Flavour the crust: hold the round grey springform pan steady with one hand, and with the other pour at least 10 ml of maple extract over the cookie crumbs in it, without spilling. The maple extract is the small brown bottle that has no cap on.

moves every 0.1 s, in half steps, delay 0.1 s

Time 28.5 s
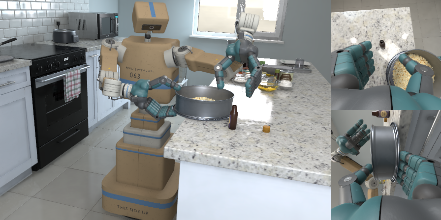C518 R512591574598509485491600501074t500449680i543548684m514548684r486548684l457548684e430595666 L567566540481581444405499532077t500553680i543450684m514450684r486450684l457450684e579565642

L491526471496478499500
L495522488496486499500
L498512500
hold
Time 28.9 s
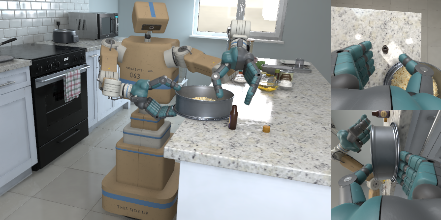C518 R512591574598509485491600501074t500449680i543548684m514548684r486548684l457548684e430595666 L566572534489580441402500518077t500553680i543450684m514450684r486450684l457450684e575570639

hold
L498502500t500499500i500501500m500501500r500501500l500501500
L498512493t500493500i500507500m500507500r500507500l500507500
L497526485t500488500i500512500m500512500r500512500l500512500
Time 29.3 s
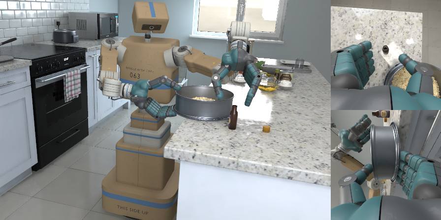C518 R512591574598509485491600501074t500449680i543548684m514548684r486548684l457548684e430595666 L566573533489580441402500518076t500553680i543450684m514450684r486450684l457450684e575570639

L497536479t500488500i500512500m500512500r500512500l500512500
L496542474t500488500i500512500m500512500r500512500l500512500
L496538474500498500500t500488500i500512500m500512500r500512500l500512500
L493530480t500488500i500512500m500512500r500512500l500512500
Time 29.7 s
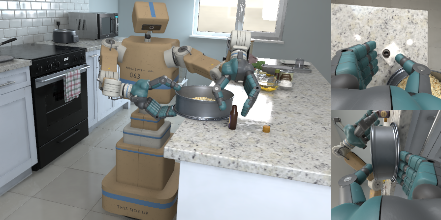C518 R512591574598509485491600501074t500449680i543548684m514548684r486548684l457548684e430595666 L565582527489580441402500518051t500541681i543464684m514464684r486464684l457464684e572573638

L495518488t500488500i500512500m500512500r500512500l500512500
L497510495t500487500i500511500m500511500r500511500l500511500
L498504500t500489500i500505500m500505500r500505500l500505500
L498498501t500494500i500504500m500504500r500504500l500504500
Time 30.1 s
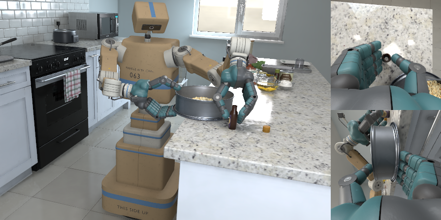C518 R512591574598509485491600501074t500449680i543548684m514548684r486548684l457548684e430595666 L565587524489580441402500517024t500529681i543478684m514478684r486478684l457478684e569574636

L499496504500500500500t500499500i500501500m500501500r500501500l500501500
Lt500494498i500504499m500504499r500504499l500504499
L499496506t500487495i500506498m500506498r500506498l500506498
L499494506t500485494m500507497r500507497
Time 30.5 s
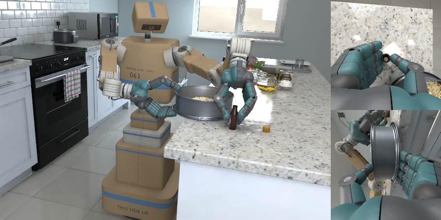C518 R512591574598509485491600501074t500449680i543548684m514548684r486548684l457548684e430595666 L565587524489580441402500518020t500526681i543480684m514480684r486480684l457480684e569574636

L499488506t500487495m500506498r500506498
L499478506i500506498m500507498r500507498l500506498
L498456508499504498500t500487496i500507498l500507498
L497434514498508491500
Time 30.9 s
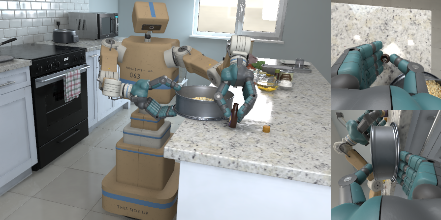C518 R512591574598509485491600501074t500449680i543548684m514548684r486548684l457548684e430595666 L564585524489580441402500518017t500524680i543481683m514481683r486480683l457481683e568573636

L491418527496514485500
L489416538495520478500
L487432552495524476500
L483450562495524478500
